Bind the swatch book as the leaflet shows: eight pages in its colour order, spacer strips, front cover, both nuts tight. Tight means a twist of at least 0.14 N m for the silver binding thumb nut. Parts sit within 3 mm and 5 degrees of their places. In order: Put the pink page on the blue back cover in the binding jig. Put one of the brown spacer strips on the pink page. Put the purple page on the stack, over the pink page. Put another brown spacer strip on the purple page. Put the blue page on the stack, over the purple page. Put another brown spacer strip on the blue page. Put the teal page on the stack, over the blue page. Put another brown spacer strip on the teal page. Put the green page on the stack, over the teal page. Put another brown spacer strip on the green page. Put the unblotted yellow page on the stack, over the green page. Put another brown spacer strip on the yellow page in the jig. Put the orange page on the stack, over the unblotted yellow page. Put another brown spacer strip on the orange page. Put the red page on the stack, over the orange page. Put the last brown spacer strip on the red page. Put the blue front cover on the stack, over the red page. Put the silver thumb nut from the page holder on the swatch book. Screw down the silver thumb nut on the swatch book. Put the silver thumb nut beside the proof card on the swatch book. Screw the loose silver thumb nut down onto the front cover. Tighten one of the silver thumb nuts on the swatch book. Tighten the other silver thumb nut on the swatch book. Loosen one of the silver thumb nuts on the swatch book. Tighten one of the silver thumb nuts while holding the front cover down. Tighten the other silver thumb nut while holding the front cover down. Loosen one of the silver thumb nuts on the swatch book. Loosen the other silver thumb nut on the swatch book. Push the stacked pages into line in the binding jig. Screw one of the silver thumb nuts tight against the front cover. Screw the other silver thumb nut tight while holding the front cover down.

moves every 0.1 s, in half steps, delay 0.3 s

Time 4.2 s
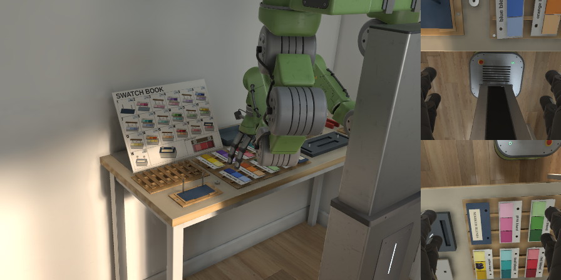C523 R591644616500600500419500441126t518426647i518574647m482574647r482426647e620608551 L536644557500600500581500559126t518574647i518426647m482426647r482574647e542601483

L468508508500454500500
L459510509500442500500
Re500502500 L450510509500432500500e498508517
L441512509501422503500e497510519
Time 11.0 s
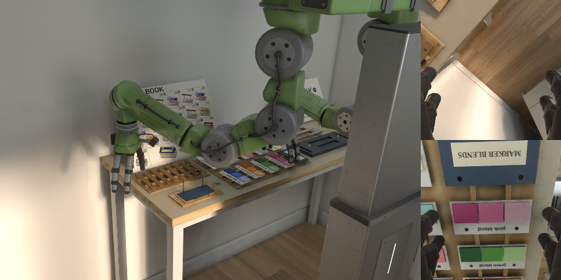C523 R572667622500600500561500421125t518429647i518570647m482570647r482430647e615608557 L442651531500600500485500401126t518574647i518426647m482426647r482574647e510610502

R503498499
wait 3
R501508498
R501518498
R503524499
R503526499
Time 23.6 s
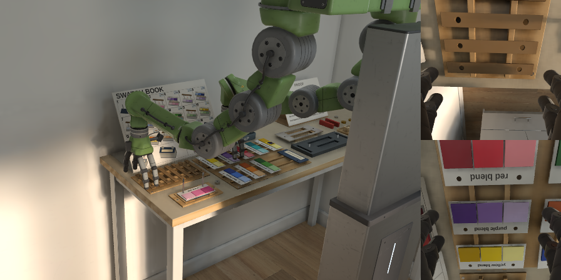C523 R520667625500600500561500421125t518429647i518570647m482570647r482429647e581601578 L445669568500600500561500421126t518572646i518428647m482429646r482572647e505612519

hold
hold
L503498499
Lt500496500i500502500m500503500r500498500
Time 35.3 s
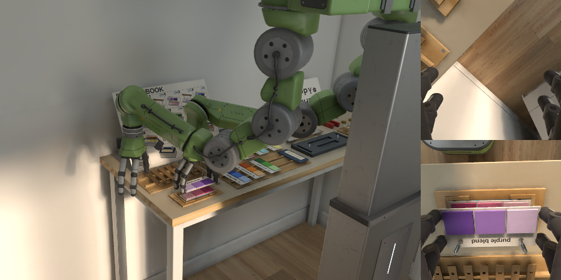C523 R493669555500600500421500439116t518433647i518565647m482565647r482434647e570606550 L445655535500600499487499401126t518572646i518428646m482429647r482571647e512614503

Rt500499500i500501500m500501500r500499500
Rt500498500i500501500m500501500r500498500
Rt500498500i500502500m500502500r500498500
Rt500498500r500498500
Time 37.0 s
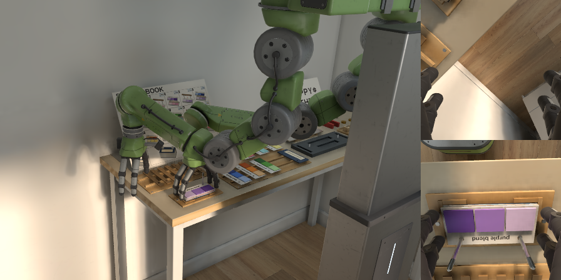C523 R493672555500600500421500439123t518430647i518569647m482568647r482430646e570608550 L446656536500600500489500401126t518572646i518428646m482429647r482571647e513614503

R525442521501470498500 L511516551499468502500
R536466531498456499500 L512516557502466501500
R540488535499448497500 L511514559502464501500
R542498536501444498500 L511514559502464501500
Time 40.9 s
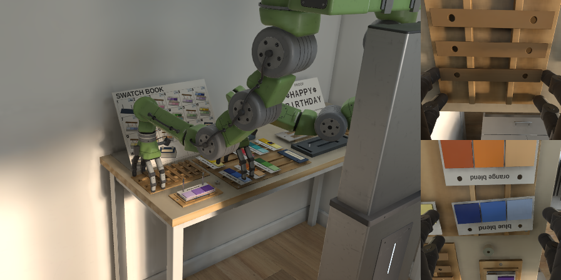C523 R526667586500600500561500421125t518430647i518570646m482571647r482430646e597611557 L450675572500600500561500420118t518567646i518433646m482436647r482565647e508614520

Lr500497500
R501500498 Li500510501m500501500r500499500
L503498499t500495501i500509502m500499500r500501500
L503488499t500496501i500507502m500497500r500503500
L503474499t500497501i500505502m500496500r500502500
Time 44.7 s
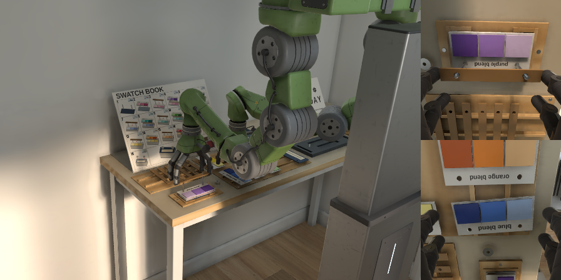C523 R526668586500600500561500421125t518430647i518570646m482571647r482430646e597611557 L487664563500600500420500440117t518567646i518434646m482439647r482563647e531619503

R504526497 L501536498t500494501i500508502m500505500r500495501
R504518497 L503524499t500493501i500508502r500495501
R503508499 L503512499t500495501i500507502m500502501r500498501
Lt500499500i500503501m500495499r500504499
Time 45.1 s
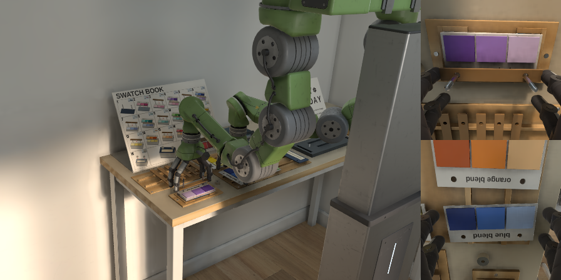C523 R527673585501600500565499424125t518430647i518570646m482571647r482430646e598612556 L487671563500600500420500440117t518567646i518434646m482439647r482562647e532621502

hold
Rt500503500i500497500m500497500r500503500 Li500502500m500497499r500503499
Rt500505500i500495500m500495500r500505500 Lt500499500i500501500m500502500r500499500
Ri500495500m500495500r500505500 Lt500500501i500499500m500503501r500497501
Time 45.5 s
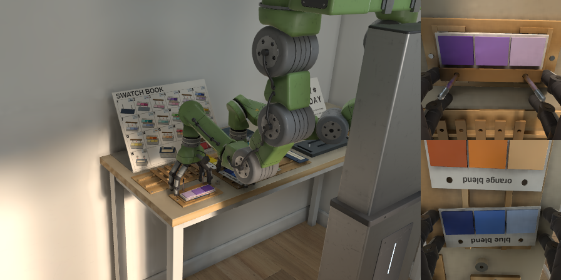C523 R527675585501600500565500424125t518430647i518570646m482571647r482430646e598613556 L487673563500600500420500440117t518567646i518434646m482440647r482560648e532622501

Rt500503500i500495500m500495500r500505500 Lt500501500m500502501r500498501
Rt500501501i500495502m500495502r500505502 Lt500502500i500498500m500499501r500500501
Rt500505502i500490503m500490503r500510503 Lt500502500i500498501m500498501r500502501
Lt500505500i500495500m500492500r500507500
Rm500491502 Lm500491499r500508499
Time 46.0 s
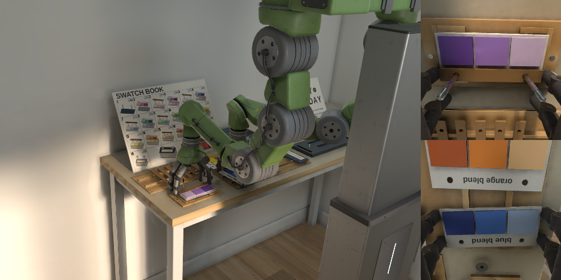C523 R527675585500600500565500424117t518433647i518567646m482567646r482434646e598613556 L487674563500600500420500440120t518568646i518432646m482440647r482560648e532622501

Ri500492502m500492502 Lt500502500i500499500r500507499
Lm500496499r500505499
hold
Lt500499501m500498500
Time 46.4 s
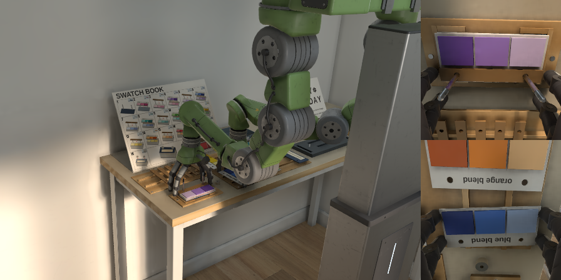C523 R527675585500600500565500424116t518433647i518565647m482566647r482434647e598613556 L487674563500600500420500440126t518572646i518428646m482433648r482566648e532622501

hold
Lm500499500
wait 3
R501500498
hold
R501500498
hold
hold
R501488498 L501486498
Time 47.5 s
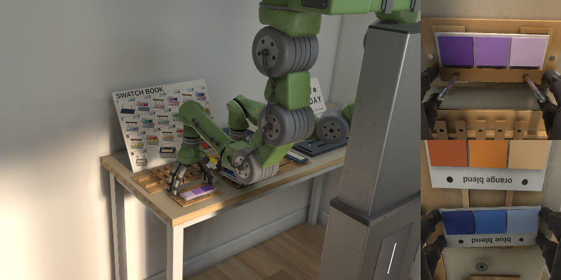C523 R527675585500600500565500424116t518433648i518566647m482566647r482434647e598613556 L487674563500600500420500440126t518572647i518428646m482428647r482571647e532622501

R501472498 L501472498
R497450496500506500500 L503452499
R491434491500514500500 L501438498
R479436480500530500500 L484432487498490499500
R468446471500546500500 L464436474498480499500
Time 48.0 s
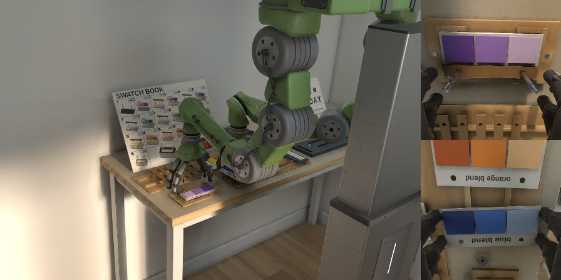C523 R527671585500600500565500424116t518433648i518566647m482566647r482434647e598613556 L487670563500600500420500440126t518572647i518428646m482428647r482571647e532621501

R464462467500552500500 L441460459500468500500
R462474466500554500500 L422486446500458500500
R460486465500554500500 L414498440498452499500
R462494466500552500500 L414498440498452499500
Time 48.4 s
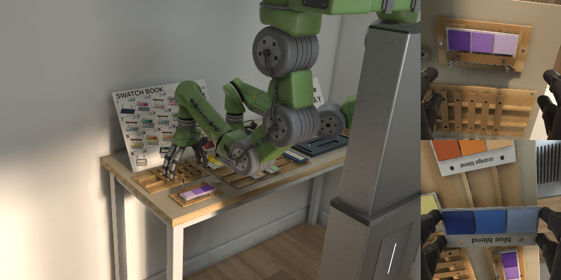C523 R521658580500600500543500410116t518433648i518566647m482566647r482434647e594609556 L482656560499600501427500432126t518572647i518428646m482428647r482571647e530617503

R465498465500552500500 L416498441499452502500
R465498465499554502500 L420498443499454502500
R465498465499554502500 L432498449499460502500
R464498467499554502500 L443498458499468502500
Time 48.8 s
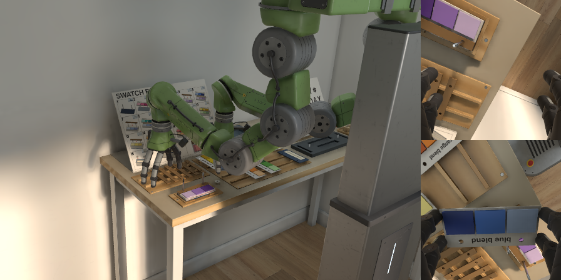C523 R512656573501600501504501400116t518433648i518566647m482566647r482434647e587608555 L463655547501600500455501411126t518572647i518428646m482428647r482571647e523616503

R464498467499554502500 L459498471499476502500
R466498466499554502500 L476498482499484502500
R466498466499554502500 L490496490
R465498468499552502500
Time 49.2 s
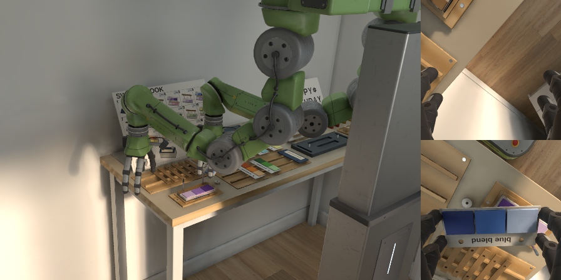C523 R504656565501600500463501407116t518433648i518566647m482566647r482434647e579607554 L448656537501600500482500402126t518572647i518428646m482428647r482571647e515615503

R470502472499546502500
R477510476499536502500
R487520486499522502500
R497524494
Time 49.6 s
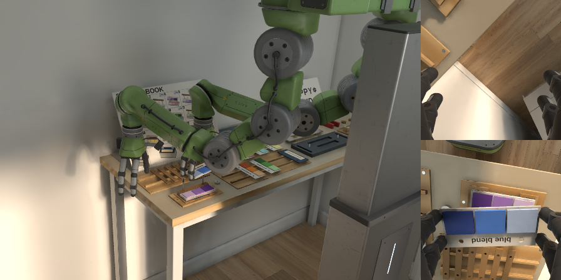C523 R495656558501600500430500429116t518433648i518566647m482566647r482434647e572606552 L445655535500600500487500401126t518572647i518428646m482428647r482571647e512615503

R503516499502502501500
R503502499
R503498499499500502500
hold
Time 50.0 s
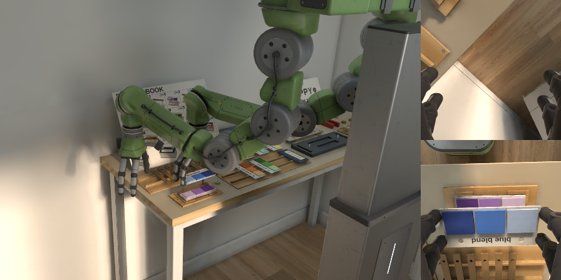C523 R493661555501600500421500439116t518433648i518566647m482566647r482434647e569606550 L445655535500600500487500401126t518572647i518428646m482428647r482571647e513615503

hold
R503504499
R505510498
R505512498500502500500
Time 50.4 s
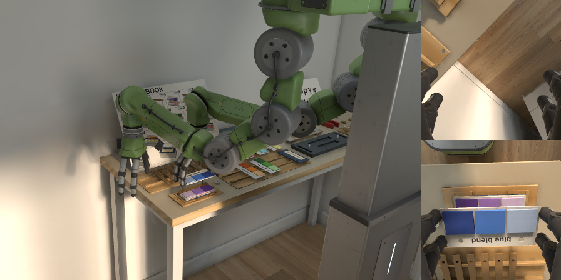C523 R493661555500600500421500439116t518433648i518566647m482566647r482434647e569606550 L446655535500600500487500401126t518572647i518428646m482428647r482571647e513615503

R503514499
R502514501
R502514501
R503526499
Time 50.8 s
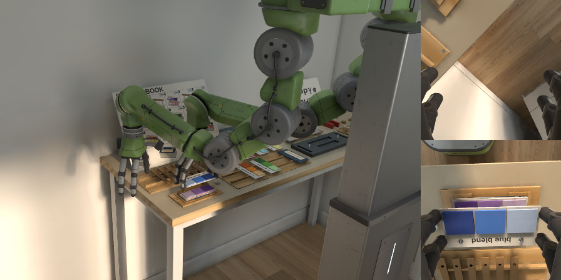C523 R493663555500600500420500440116t518433648i518566647m482566647r482434647e570607550 L445655535500600500487500401126t518572647i518428646m482428647r482571647e512615503

R503536499
R503534499
R502522501t500504501i500494501m500494501r500508502
Rt500501500i500498500m500498500r500503500
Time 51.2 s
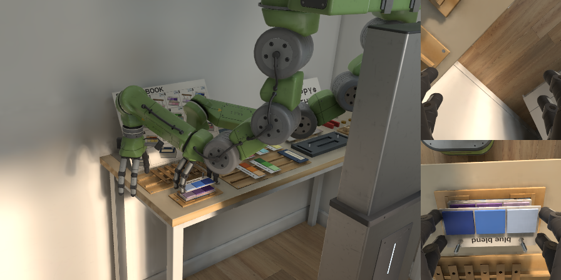C523 R493668555500600500420500440116t518433648i518566647m482566647r482434647e570607550 L445655535500600500487500401126t518572647i518428646m482428647r482571647e513615503

R503502499t500499500i500501500m500501500r500499500
Rt500498500i500501500m500501500
Rt500498500i500502500m500502500r500498500
Rt500498500r500498500
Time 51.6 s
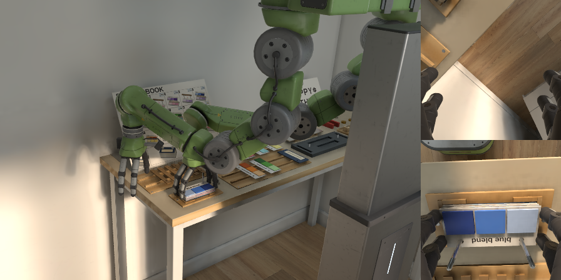C523 R493673555500600500420500440117t518433647i518566647m482566647r482434647e570608550 L445655535500600500487500401126t518572647i518428646m482428647r482571647e513615503

hold
Ri500501500m500501500
Ri500502500m500501500r500499500
Rm500501500
Rt500500499m500501500
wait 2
R503486499 L505498512500494500500
R503470499 L509498525500486500500
R503450499 L514498542500476500500
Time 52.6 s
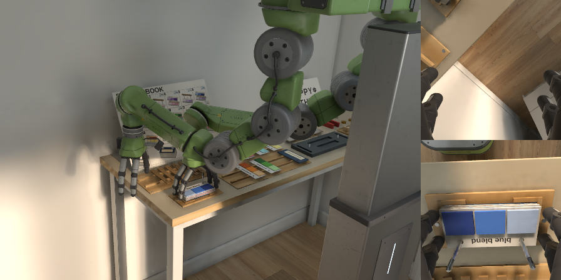C523 R493673555500600500420500440125t518430646i518571647m482570646r482429646e570608550 L445655535500600500487500401126t518572647i518428646m482428647r482571647e513615503

R506436506500498500500 L518498560500468500500
R518434526501488498500 L522498576499460502500
R532444549501476498500e514488517 L527496589501454503500
R546468570500466500500e530496525 L528496595502450501500
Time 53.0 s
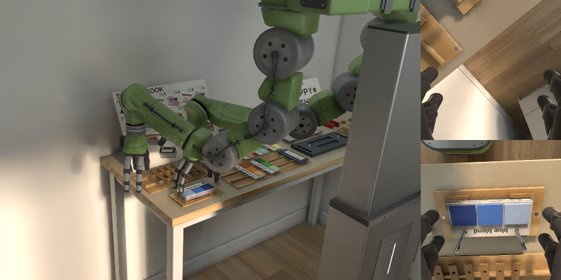C523 R493665555500600500420500440125t518430646i518571647m482570646r482429646e570607550 L447656542500600500500500400126t518572647i518428646m482428647r482571647e512615505

R556488585500458500500e537504529 L530498596502448501500
R560500590501456498500e537504532 L528502595502448501500
R560502592501456498500 L526508587503454499500
R560502592501456498500 L518530555503470499500
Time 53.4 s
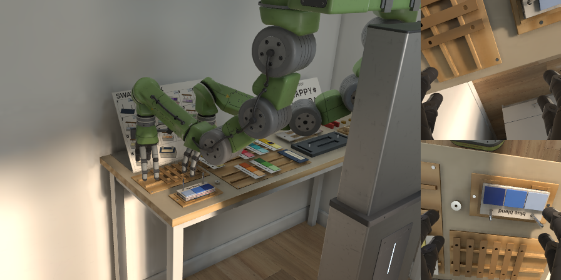C523 R500656567499600500434499425125t518430646i518571647m482570646r482429646e574606554 L452656561500600499535499406126t518572647i518428646m482428647r482571647e510614513

R560504592501456498500 L508552523502486501500
R560508592501456498500 L504550502
R560510592501456498500 L501532498
R559512589503456499500 L502516496
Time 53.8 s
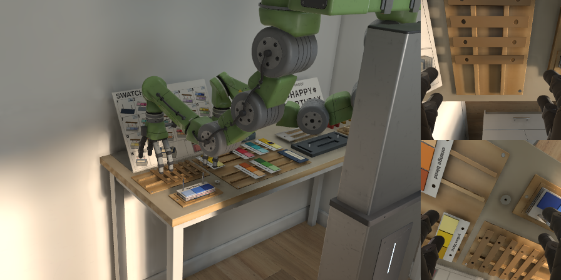C523 R512656587499600499462499407125t518430646i518571647m482570646r482429646e583607560 L456661577500600499560499420126t518572647i518428646m482428647r482571647e509613522

R559512589503456499500
R560512592503456499500
R558512591501456498500
R558512591503456499500
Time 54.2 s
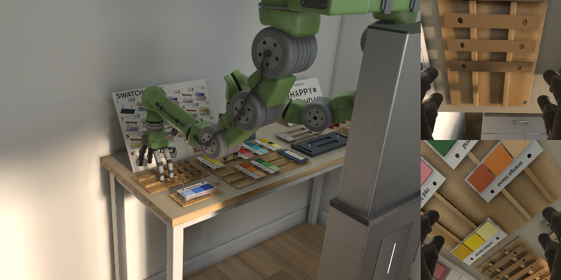C523 R525658607499600499495499400125t518430646i518571647m482570646r482429646e589607566 L456667577500600499561500421126t518572647i518428646m482428647r482571647e510614522

R559510589502456501500
R558510586502458501500
R556512585503460499500
R549512574503464499500
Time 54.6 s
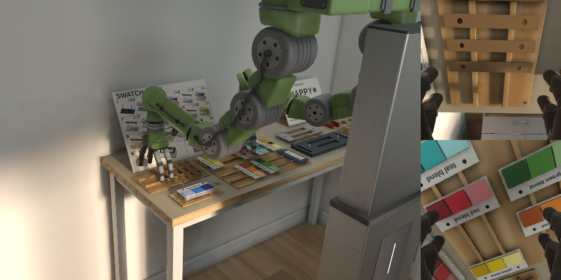C523 R537662627500600499528499404125t518430646i518571647m482570646r482429646e593606573 L457667577500600500561500420126t518572647i518428646m482428647r482571647e510614521

R540512560503470499500
R526516539503480499500
R514516521502488501500
R508510507
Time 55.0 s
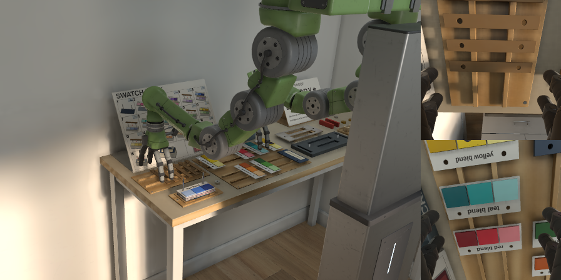C523 R548664645500600500554500416125t518430646i518571647m482570646r482429646e594604582 L457667577500600500561500420126t518572647i518428646m482428647r482571647e510614521

hold
hold
hold
L501506498
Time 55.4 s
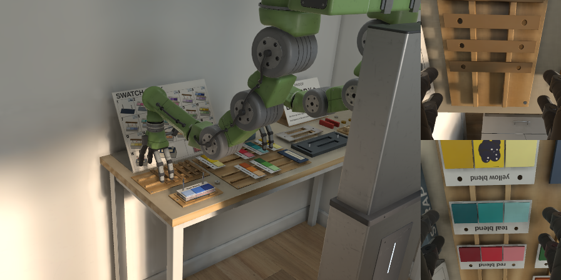C523 R551667649500600500561500421125t518430646i518571647m482570646r482429646e595603585 L457667577500600500561500420126t518572647i518428646m482428647r482571647e510614521

L503516499
L501524498
L501528498
L501524498
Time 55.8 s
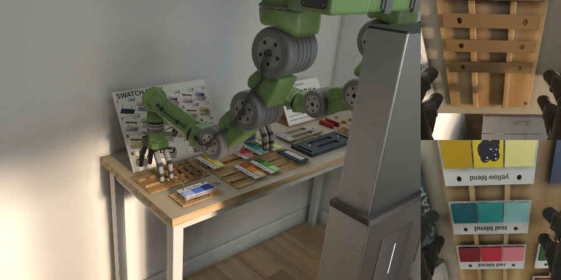C523 R551667649500600500561500421125t518430646i518571647m482570646r482429646e595603585 L457668577500600500561500420126t518572647i518428646m482428647r482571647e510614521

L503516499
L501508498
hold
hold
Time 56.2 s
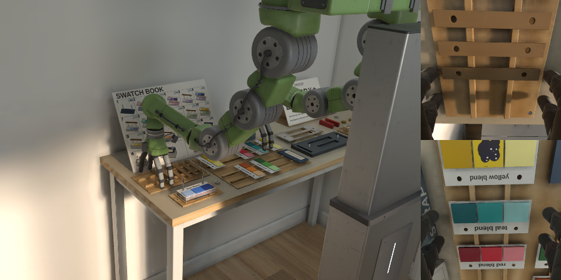C523 R551667649500600500561500421125t518430646i518571647m482570646r482429646e595603585 L457674577500600499561500420126t518572647i518428646m482428647r482571647e510615521

Lt500498500i500504501m500502500r500498500
Lt500496500i500506501m500504500r500496500
Lt500496500m500504500
Lt500496500i500505500m500504500r500497500
Lm500504500r500497500
Lt500500501i500503501m500502501
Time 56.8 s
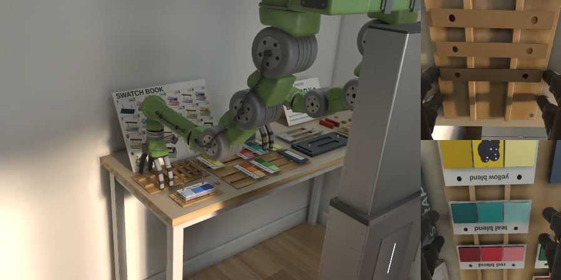C523 R551667649500600500561500421125t518430646i518571647m482570646r482429646e595603585 L456675577500600500561500420123t518570647i518431647m482430647r482569647e510615521

Lt500496502i500508503m500507502r500493502
Li500509503m500507502r500493502
Lt500493501i500509502m500508502r500493502
Lm500505501r500495501
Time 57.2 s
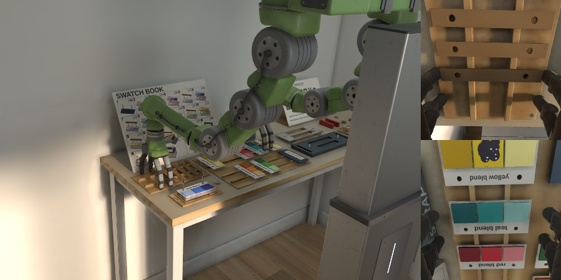C523 R551667649500600500561500421125t518430646i518571647m482570646r482429646e595603585 L456675577500600500561500420118t518568647i518434647m482435647r482565647e510615521

Lt500493501i500509501m500503500r500497500
Li500510501
hold
L504500497
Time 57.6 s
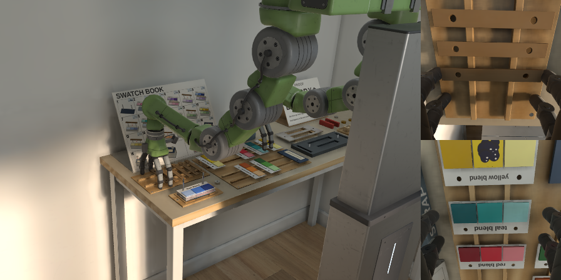C523 R551667649500600500561500421125t518430646i518571647m482570646r482429646e595603585 L456674577500600500561500420116t518567647i518435647m482439649r482560649e510615521

L504488497
L501474498
R501498498 L501454498t500494501i500509502m500503501r500498501
L504438497
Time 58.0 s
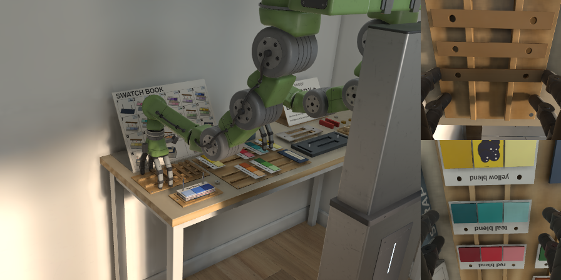C523 R551667649500600500561500421125t518430646i518571647m482570646r482429646e595603585 L457674577500600500561500420116t518567647i518435647m482440648r482559648e510615521

L506426497500508500500t500495501i500508502m500501500r500499500
L515426494500520500500
L525454488498534499500i500508502m500499500r500501500
L533482486498546499500i500507502m500498500r500502500
